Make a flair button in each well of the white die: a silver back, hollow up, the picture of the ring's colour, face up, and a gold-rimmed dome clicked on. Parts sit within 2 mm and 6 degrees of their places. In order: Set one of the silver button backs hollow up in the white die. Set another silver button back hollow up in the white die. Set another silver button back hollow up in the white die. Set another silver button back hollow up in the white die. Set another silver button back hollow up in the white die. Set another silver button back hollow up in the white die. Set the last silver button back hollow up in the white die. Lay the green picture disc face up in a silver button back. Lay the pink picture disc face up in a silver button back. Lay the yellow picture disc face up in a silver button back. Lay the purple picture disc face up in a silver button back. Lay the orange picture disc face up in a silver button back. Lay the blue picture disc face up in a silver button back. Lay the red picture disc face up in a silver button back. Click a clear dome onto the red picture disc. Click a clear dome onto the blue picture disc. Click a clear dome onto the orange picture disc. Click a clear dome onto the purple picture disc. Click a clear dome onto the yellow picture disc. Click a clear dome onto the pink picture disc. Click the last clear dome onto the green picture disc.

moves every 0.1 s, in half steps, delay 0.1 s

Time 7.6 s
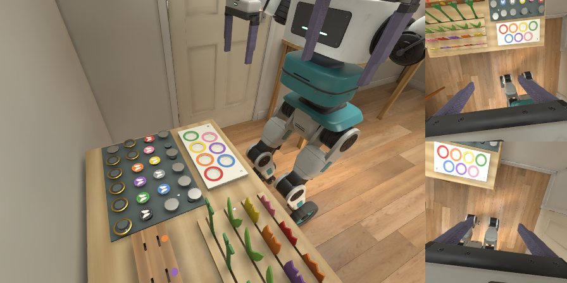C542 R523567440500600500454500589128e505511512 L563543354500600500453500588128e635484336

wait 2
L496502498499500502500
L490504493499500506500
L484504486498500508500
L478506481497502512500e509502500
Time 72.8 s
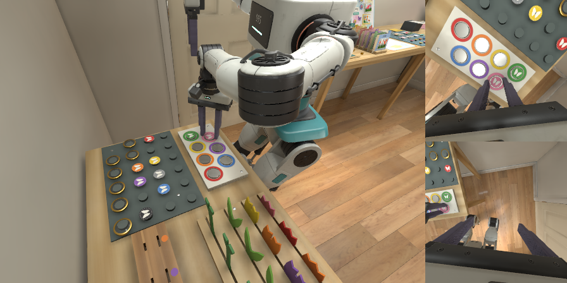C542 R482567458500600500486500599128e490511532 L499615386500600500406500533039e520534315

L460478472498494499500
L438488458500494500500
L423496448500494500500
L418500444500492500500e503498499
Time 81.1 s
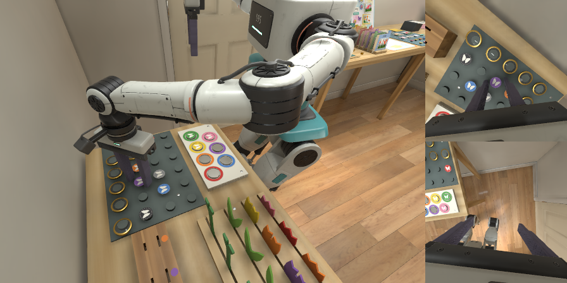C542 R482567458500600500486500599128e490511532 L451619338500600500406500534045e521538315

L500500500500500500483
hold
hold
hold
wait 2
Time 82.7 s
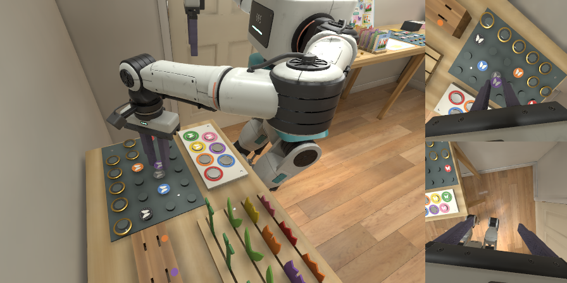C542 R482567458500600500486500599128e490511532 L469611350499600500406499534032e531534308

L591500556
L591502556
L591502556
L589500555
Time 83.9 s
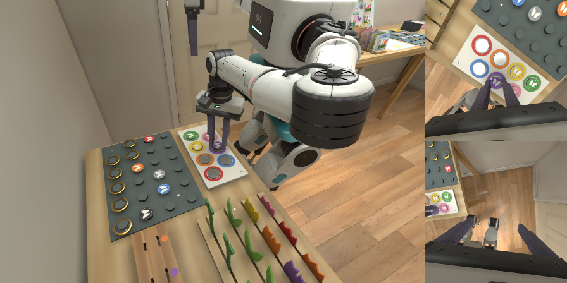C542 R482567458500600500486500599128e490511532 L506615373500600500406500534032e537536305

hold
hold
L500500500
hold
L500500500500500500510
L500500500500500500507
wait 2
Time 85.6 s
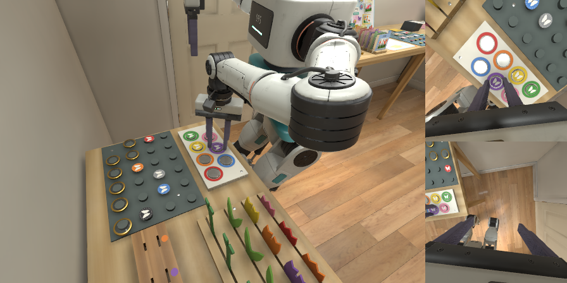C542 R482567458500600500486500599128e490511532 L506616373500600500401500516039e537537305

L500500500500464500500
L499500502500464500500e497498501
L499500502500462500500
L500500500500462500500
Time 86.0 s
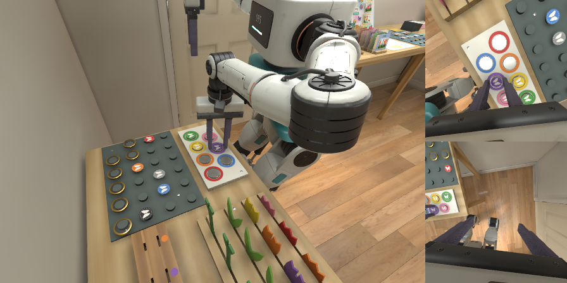C542 R482567458500600500486500599128e490510532 L506616373500600500401500484039e536537305

L500500500500462500500
L500500500500464500500
L500500500500464500500
L500500500500462500500
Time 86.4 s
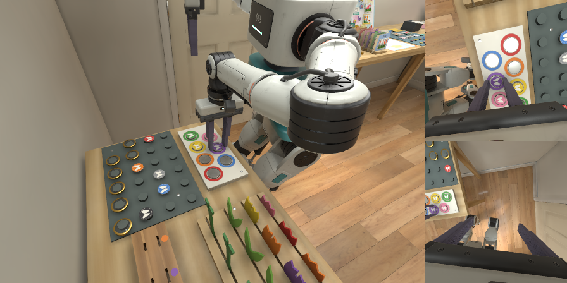C542 R482567458500600500486500599128e490510532 L506616373500600500409500459039e536538305

L500500500500466500500e499492502
L500502500500480500500
hold
hold
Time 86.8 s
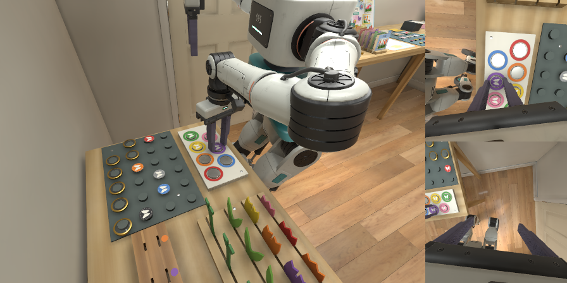C542 R482567458500600500486500599128e490511532 L506617373500600500421500439039e536537305

L500500500500500500492
hold
hold
hold
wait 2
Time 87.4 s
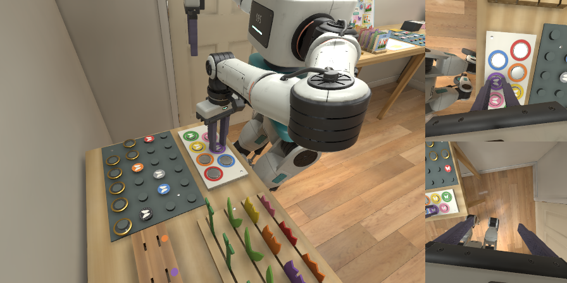C542 R482567458500600500486500599128e490511532 L506617373500600500421500439031e536537305

L500500500500500500508
hold
hold
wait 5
L500488500
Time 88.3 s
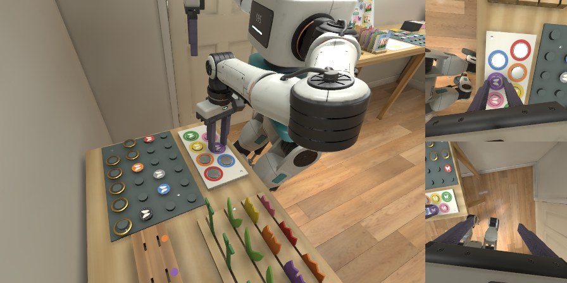C542 R482567458500600500486500599128e490511532 L506617373500600500421500439039e536537305

L498476499500502500511
L481472493500512500500
L460476486500522500500
L438488477500530500500
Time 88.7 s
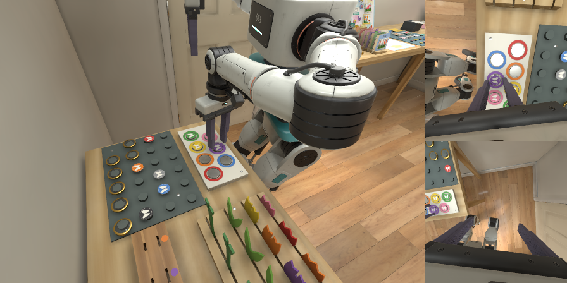C542 R482567458500600500486500599128e490511532 L503612372500600500417500444039e536535305

L422496474500534500500
L416500472500536500500
L417500470499538502500
L417500470499536502500
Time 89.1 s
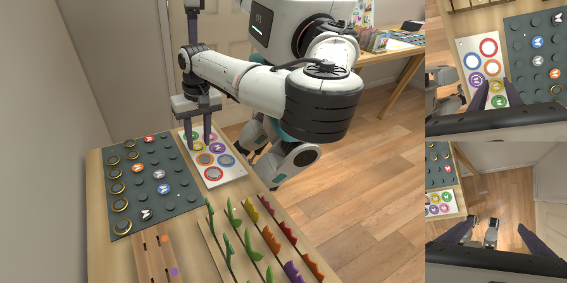C542 R482567458500600500486500599128e490511532 L486611366501600500406501467050e531535308

L414500471499536502500e466492521
L414500471499536502500
L414498471499536502500
L417500470499536502500
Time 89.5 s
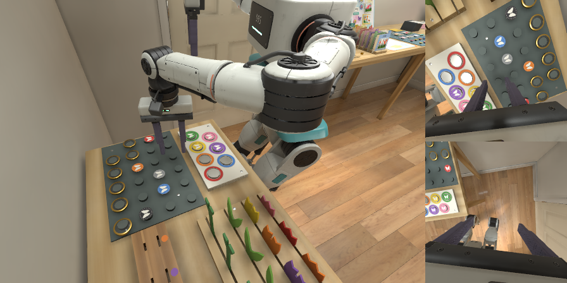C542 R482567458500600500486500599128e490511532 L467611359501600500400501494050e523534313

L419502471499538502500
L426500474499538502500
L435500478499534502500
L455510483499528502500
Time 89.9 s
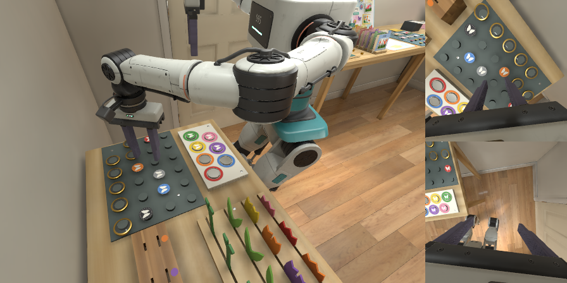C542 R482567458500600500486500599128e490511532 L450611353501600500402501522050e515536320

L474518490499520502500
L487514494499510502500
L496508498499504502500
L500504500
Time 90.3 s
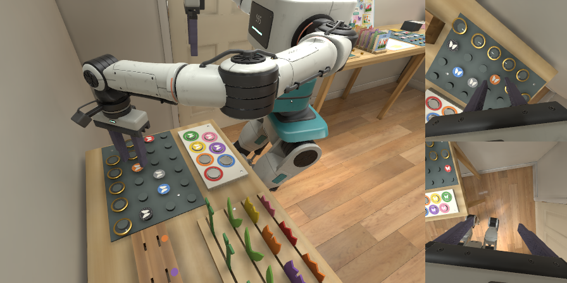C542 R482567458500600500486500599128e490511532 L445613351501600500406501534050e513537321

hold
hold
hold
L500516500
L500530500
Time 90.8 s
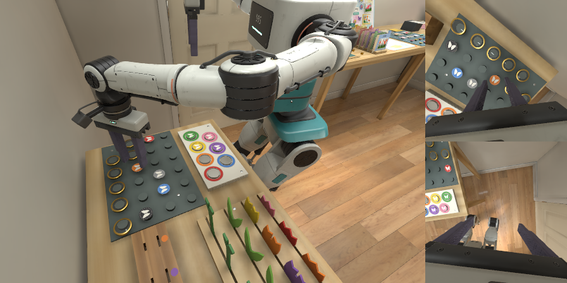C542 R482567458500600500486500599128e490511532 L445614351500600500406500534050e513538321

L500526500
L498512499
hold
L500502500
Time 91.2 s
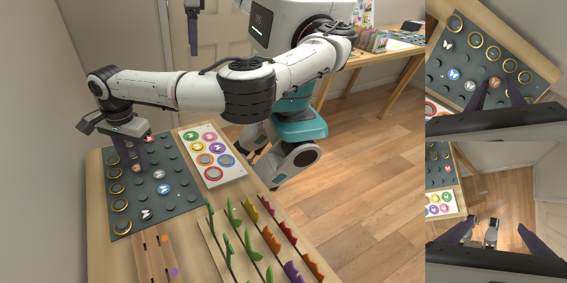C542 R482567458500600500486500599128e490511532 L445619351500600500406500534050e513539322

L500500500500500500478
hold
hold
L500500500
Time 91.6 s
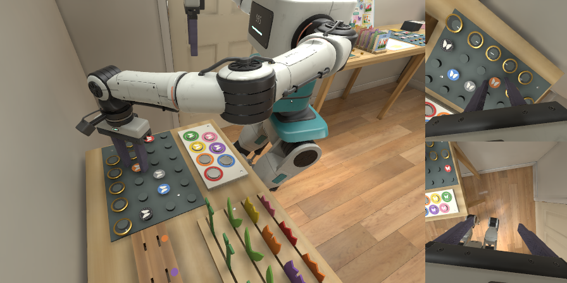C542 R482567458500600500486500599128e490511532 L445619351500600500406500534037e513539322

hold
hold
L500484500
L504468500
L524466505
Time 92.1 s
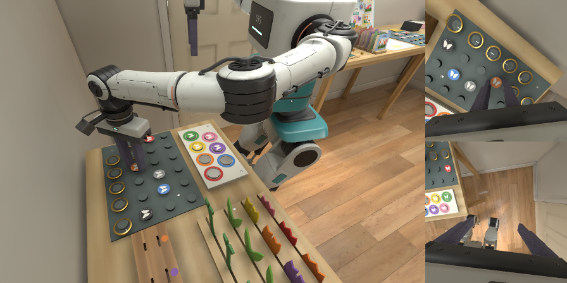C542 R482567458500600500486500599128e490511532 L445618351500600500406500534032e513539322

L549472510
L575480511
L593490515e556484456
L601496516
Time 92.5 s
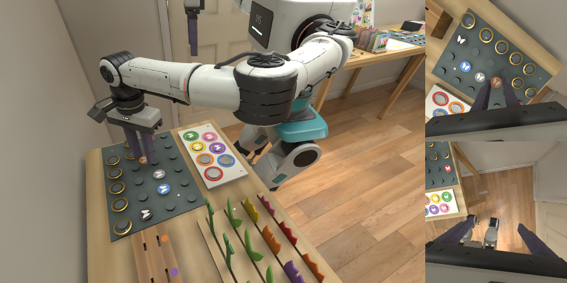C542 R482567458500600500486500599128e490511532 L455611353499600499406500534032e520536315

L602500517
L603502515
L601502516
L592500517
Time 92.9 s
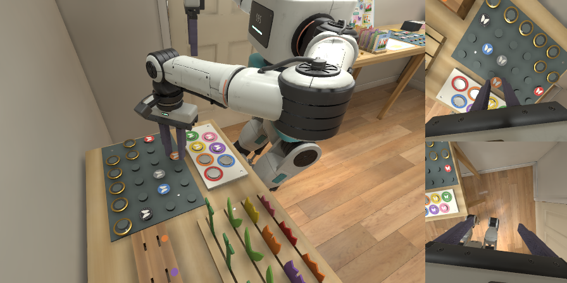C542 R482567458500600500486500599128e490511532 L477611356499600499406499534032e533535307

L578502512
L556508508
L532516506
L514522502
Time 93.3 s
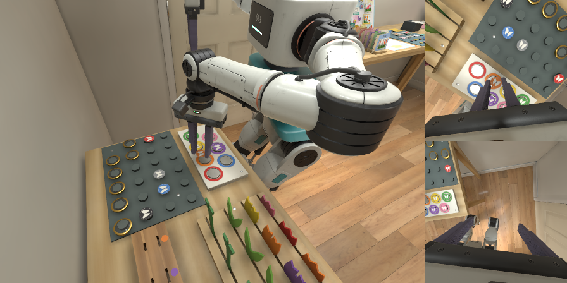C542 R482567458500600500486500599128e490511532 L495612359499600500406500534032e543536302

L504522500
L500518500
L500512500
L500506500
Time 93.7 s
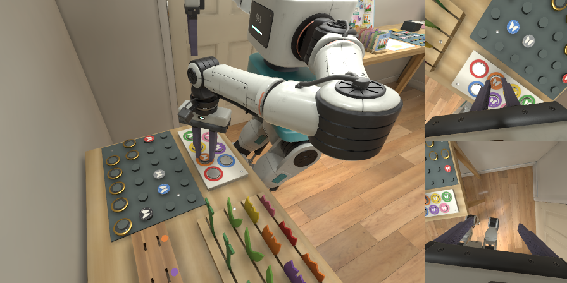C542 R482567458500600500486500599128e490511532 L496616360500600500406500534032e543538302

hold
hold
L500500500500500500510
L500500500500500500507
hold
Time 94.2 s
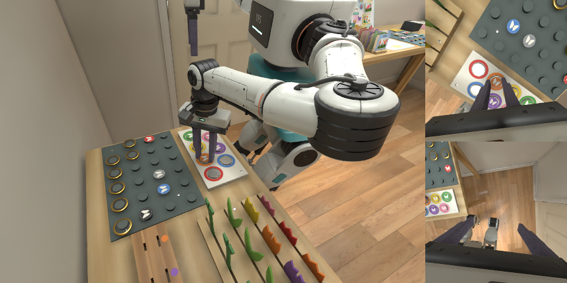C542 R482567458500600500486500599128e490511532 L496617360500600500406500534032e543538302

hold
hold
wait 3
L500486500
L496474498500500500503
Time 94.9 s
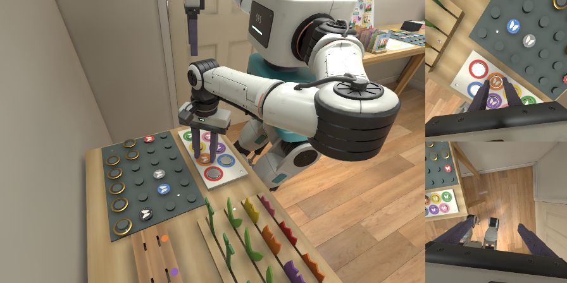C542 R482567458500600500486500599128e490511532 L496616360500600500406500534039e543538302

L483474483
L467478467e505486498
L449488449
L435496436
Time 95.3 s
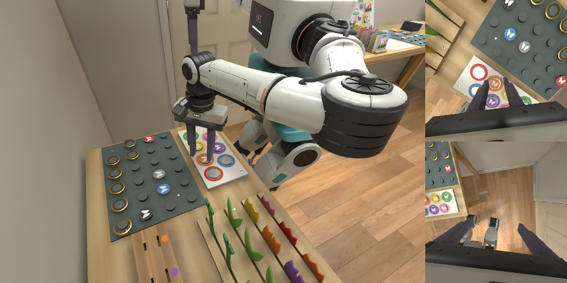C542 R482567458500600500486500599128e490510532 L492611356500600500406500534042e544536302

L431500430
L433500431
L439500438
L447502449
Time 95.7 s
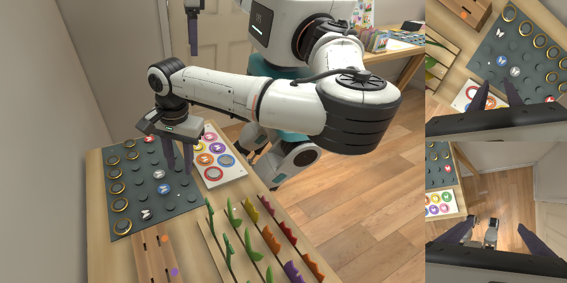C542 R482567458500600500486500599128e490510532 L476611340501600500406501534042e540536303

L462508462
L478516476
L490516489
hold
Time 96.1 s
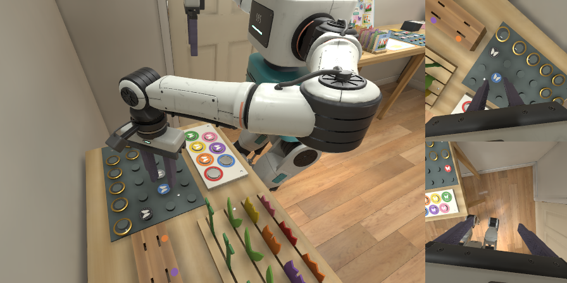C542 R482567458500600500486500599128e490510532 L469613333501600500406500534042e538537304

L499502502
L500502500
hold
L500500500
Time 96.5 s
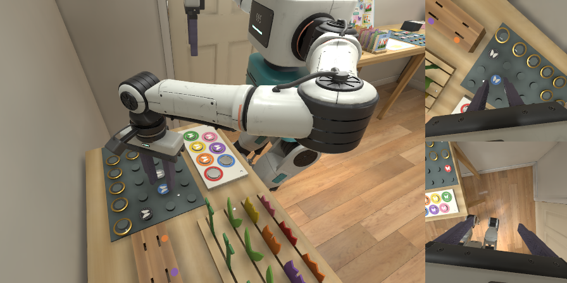C542 R482567458500600500486500599128e490510532 L469614332500600500406500534042e538537304

L500502500
L500514500
L500526500
L500524500
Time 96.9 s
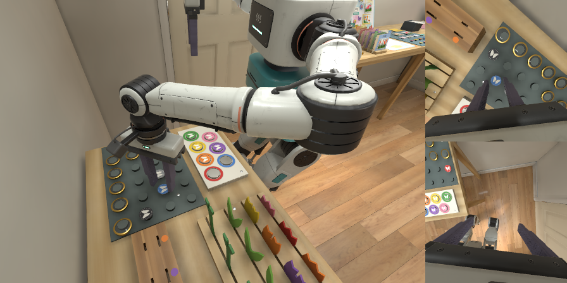C542 R482567458500600500486500599128e490510532 L469617332500600500406500534042e537538304

L500514500
hold
L500502500
L500500500500500500486
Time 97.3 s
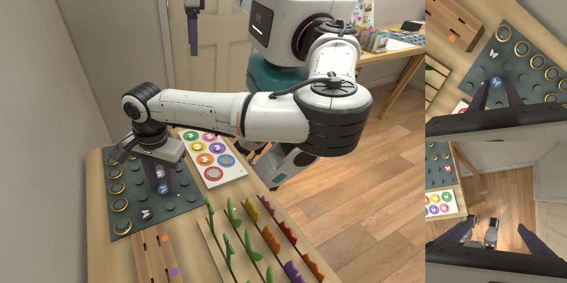C542 R482567458500600500486500599128e490510532 L469619332500600500406500534042e537539305

hold
hold
hold
hold
hold
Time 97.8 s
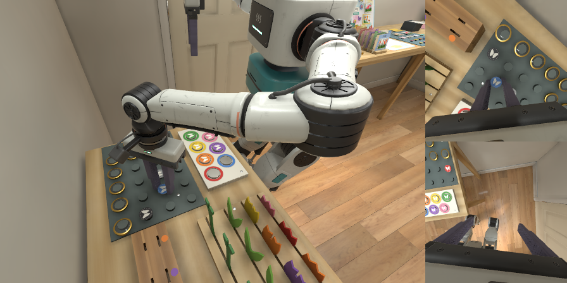C542 R482567458500600500486500599128e490510532 L469619332500600500406500534032e537539305

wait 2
Re500502500 L500484500e500488500
L504468502
L521466512
L541472526
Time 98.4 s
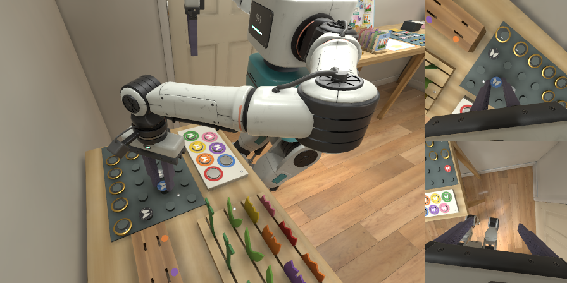C542 R482567458500600500486500599128e490511532 L471613333500600500406500534032e539536304

L564482539
L579490548
L586496552
L588500552
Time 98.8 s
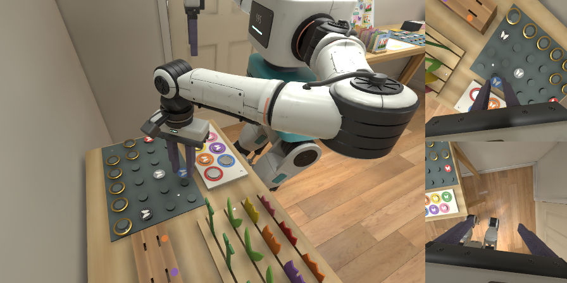C542 R482567458500600500486500599128e490511532 L487611343499600499406499534032e548536301

L587502554
L585502553
L577500547
L567502540e519496498
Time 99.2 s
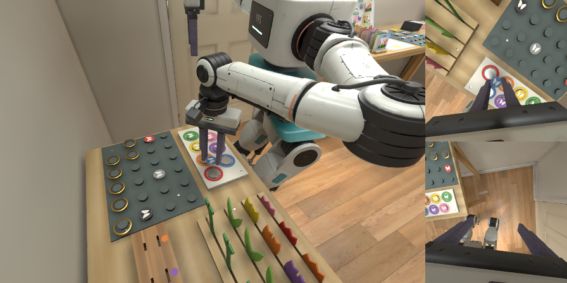C542 R482567458500600500486500599128e490511532 L503611353499600499406500534032e554537299

L548508529
L527514517
L514522509
L505522503
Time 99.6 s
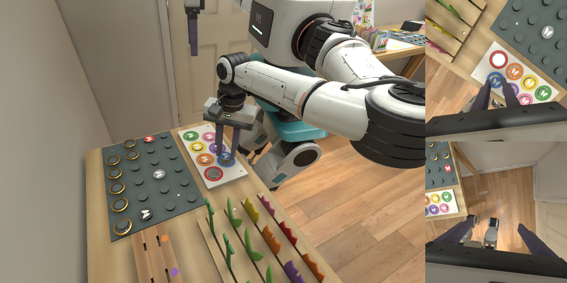C542 R482567458500600500486500599128e490511532 L512613359500600500406500534032e557537299

L500518500
L498512499
L498506499
hold
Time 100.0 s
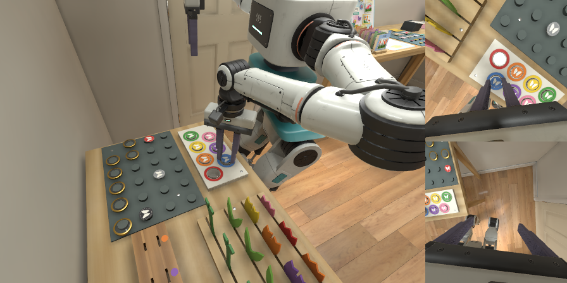C542 R482567458500600500486500599128e490511532 L512616359500600500406500534032e556538299

hold
L500500500500500500510
L500500500500500500507
hold
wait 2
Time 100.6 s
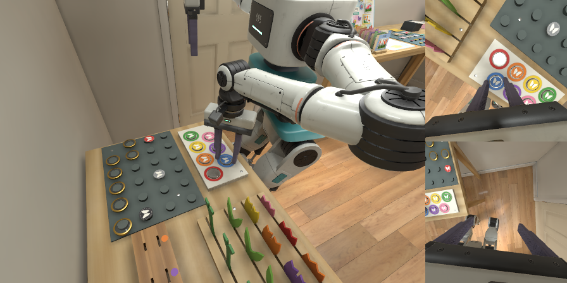C542 R482567458500600500486500599128e490511532 L512617359500600500406500534041e556538299

hold
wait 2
L500486500
L497474501500500500508
L479474508
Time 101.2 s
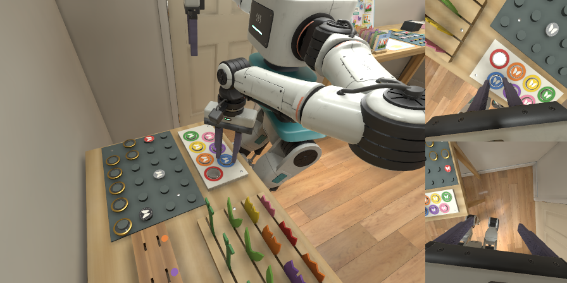C542 R482567458500600500486500599128e490511532 L512614359500600500406500534039e556538299

L457480517
L433488526
L417496532e411486529
L409500534
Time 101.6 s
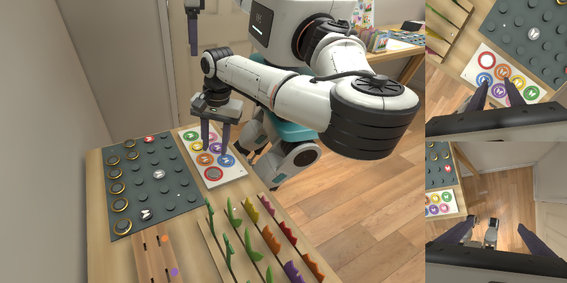C542 R482567458500600500486500599128e490511532 L499611364500600500406501534047e541535303

L409498534
L409500534
L409500534
L411500535
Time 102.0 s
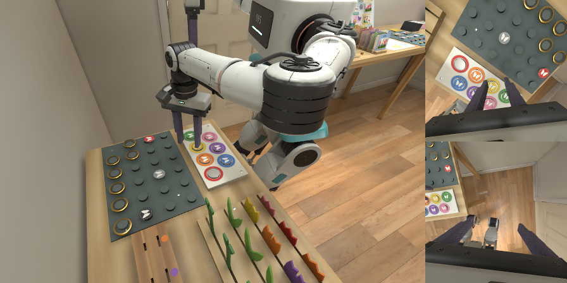C542 R482567458500600500486500599128e490511532 L481611371501600499406501534047e527534310

L411500535
L409500534
L410500533e447498557
L419502531e454496556
